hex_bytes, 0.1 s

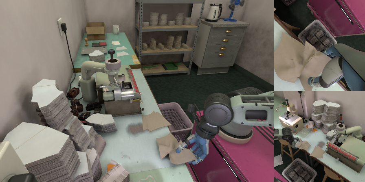R 175 511 370, -73 65 -21, 62 76 17, 44, tips 13 11 104, 18 68 105, 3 68 106, -10 68 102, -23 70 91. Camera 538, 1 55 84, 100 -1 0

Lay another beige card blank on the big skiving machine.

8027E17E380080080073E800800800800800800800800800800800800800800800
